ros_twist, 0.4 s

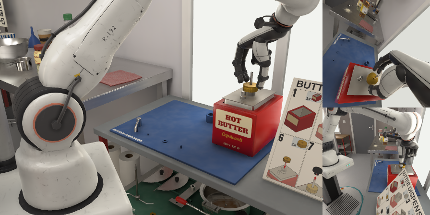R 679 220 226, 3 0 -100, -9 100 0, 55, tips 21 28 177, 34 105 178, 9 105 178, -14 57 93, -31 55 85. Base. Camera 69 -598 552, 32 86 -39, 93 -35 -3

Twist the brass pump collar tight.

twist: {linear: {x: -0.001, y: 0.004, z: -0.024}, angular: {x: 0.02, y: -0.01, z: 0.97}}
gripper: {position: 0.055}
thumb: {thumb_x: 0.000, thumb_y: 0.000, thumb_z: 0.000}
index: {index_x: 0.000, index_y: 0.000, index_z: 0.000}
middle: {middle_x: 0.000, middle_y: 0.000, middle_z: 0.000}
ring: {ring_x: 0.000, ring_y: 0.000, ring_z: 0.000}
little: {little_x: 0.000, little_y: 0.000, little_z: 0.000}
cmd_vel: {linear: {x: 0.000, y: 0.000}, angular: {z: 0.000}}
